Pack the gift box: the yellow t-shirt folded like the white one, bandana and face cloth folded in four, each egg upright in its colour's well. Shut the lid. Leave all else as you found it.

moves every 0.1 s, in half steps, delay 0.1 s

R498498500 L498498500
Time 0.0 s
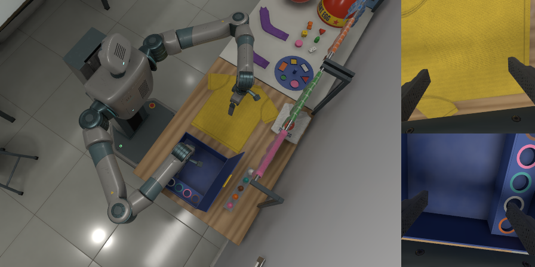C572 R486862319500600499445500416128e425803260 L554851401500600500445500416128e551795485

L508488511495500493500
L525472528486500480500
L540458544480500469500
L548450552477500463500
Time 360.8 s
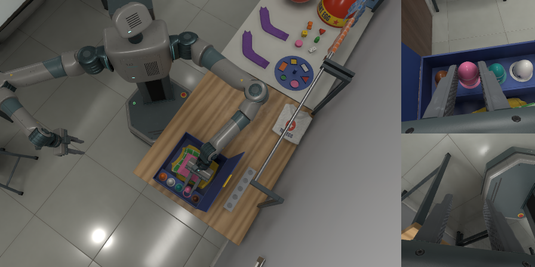C572 R348872344534594506482500598051e270805404 L489866286461571441417500555033e568788389

L492530489
L497518496
hold
hold
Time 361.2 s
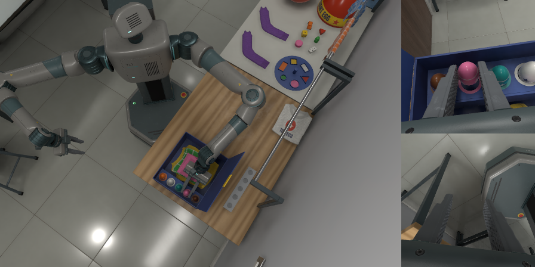C572 R348872344534594506482500598051e270805405 L488871284461571441416500555033e566792385

hold
L503508504
L503518504
L503524504
L501522504e495512493
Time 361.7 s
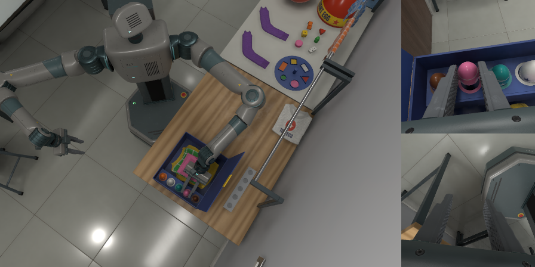C572 R348872344534594506482500598051e270805405 L488872284461571441416500555033e566794385

L501516504
L500512502
hold
L500506502
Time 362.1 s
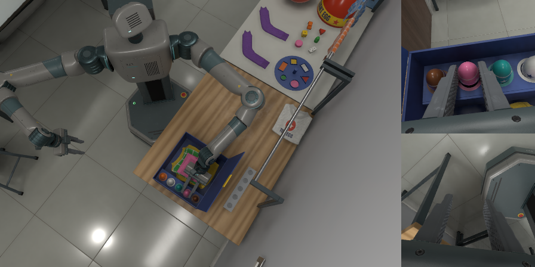C572 R348872344534594506482500598051e270804404 L488876284461571441416500555033e565795384

hold
hold
L503498504
hold
hold
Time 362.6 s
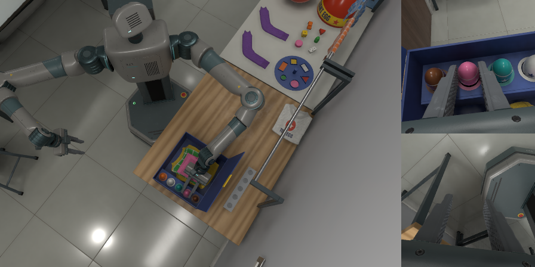C572 R348872344534594506482500598051e270804404 L488877284461571441416500555033e565796384

hold
L500498502500500500505
hold
hold
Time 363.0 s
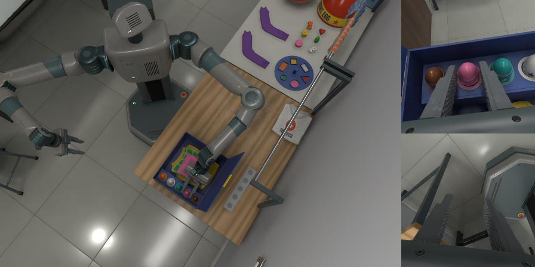C572 R348872344534594506482500598051e270804404 L488877284461571441416500555038e565796384

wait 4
L501490504
L501482504
L503468506
L503458508
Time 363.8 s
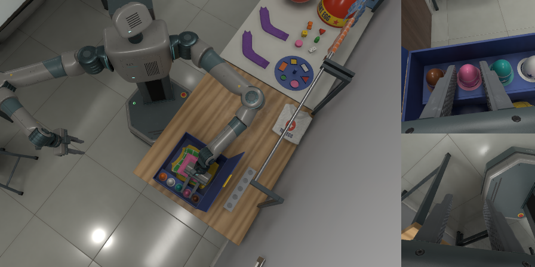C572 R348872344534594506482500598051e270804404 L488875284461571441416500555038e565795384

L506446511
L509444515e509462517
L508458513
hold
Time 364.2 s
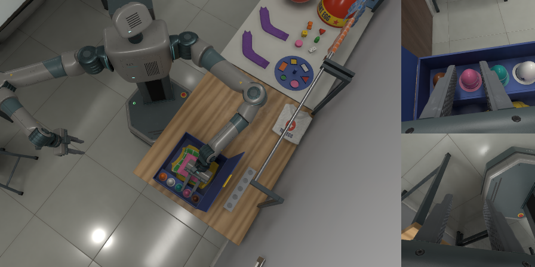C572 R348872344534594506482500598051e270804404 L489867285461571441416500555038e567791386

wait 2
L500498502
hold
L500496502
R500490502e501492496 L500490502e497494496
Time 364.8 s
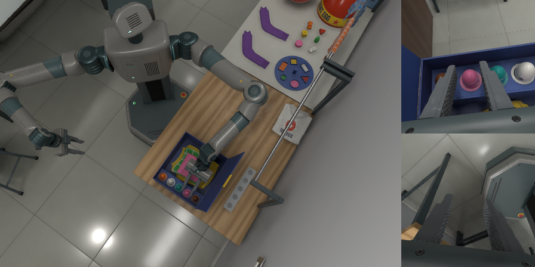C572 R348872344534594506482500598051e270805404 L489865286461571441416500555038e567788387

R500480502e501482496 L502480502e497484496
R502468502e501470496 L501468504e498472498
R503458504e501462496 L503458504e498462498
R503448504e501456496 L501448504e498456498
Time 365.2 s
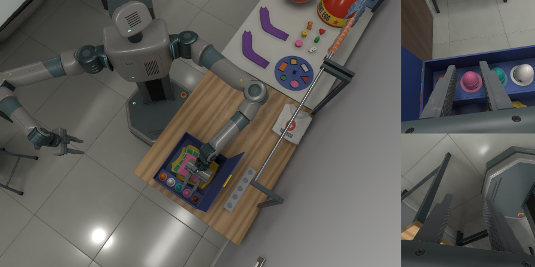C572 R348869344534594506482500598051e270802405 L489862286461571441416500555038e567786387

R500440502e501454496 L502442502e498450498
R500444502e501454496 L500444502e498452498
R500452502e501456494 L500452502e497456496
R503454504e501454494 L500454502e497458496
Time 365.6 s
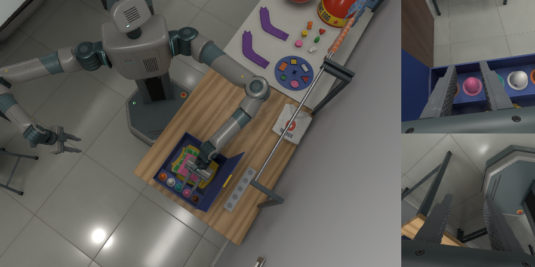C572 R348860344534594506482500598051e270795405 L489853286461571441416500555038e567777388

R502454502e501454494 L500454502e497456496
R502450502e501452496 L503450504e498454498
R500454502e501454496 L501454504e498456498
R500454502e501456496 L501454504e500458498
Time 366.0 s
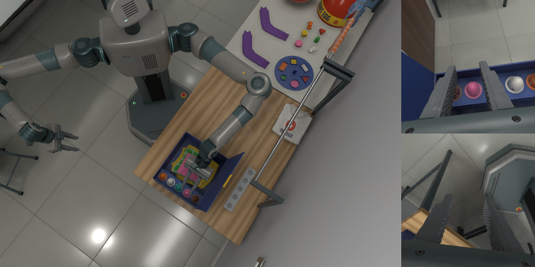C572 R348853344534594506482500598051e270787405 L489846286461571441416500555038e567770388

R501454504e501456496 L500454502e497458496
R503452504e501456496 L500452502e497456496
R503454504e501456494 L502454502e497458496
R502454502e501456494 L501454504e497458496
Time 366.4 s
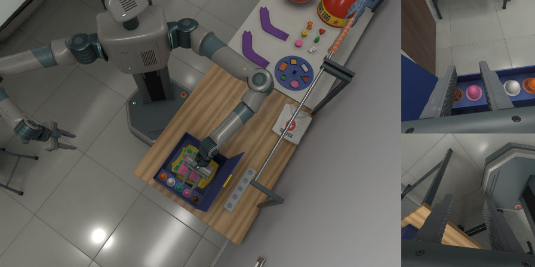C572 R348845344534594506482500598051e270779405 L489838286461571441416500555038e567762388

R500452502e501454494 L503454504e497458496
R500450502e501454496 L501452504e497454496
R500452502e501454496 L503454504e497456496
R503454504e501454494 L500454502e497456496
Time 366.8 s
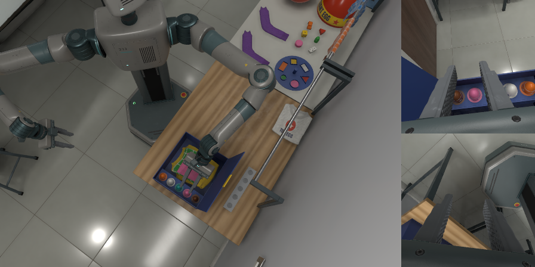C572 R348837344534594506482500598051e270771405 L489830286461571441416500555038e567754388

R502454502e503452493 L500454502e497456496
R502448502e501452494 L500448502e497454496
R500448502e501452496 L501448504e498454498
R501450504e501454496 L503450504e498456498
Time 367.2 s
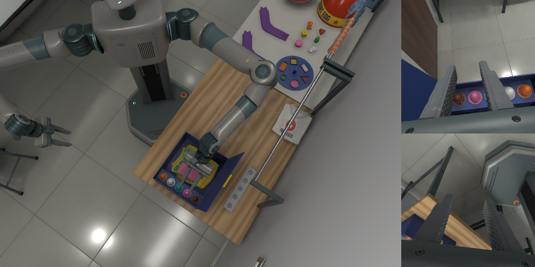C572 R348829344534594506482500598051e270763405 L489822286461571441416500555038e567746388

R501456504e501458496 L503458504e497460496
R503458504e503458493 L503460504e497460496
R502456502e503458493 L500456502e497460496
R502454502e503456493 L500454502e497458496
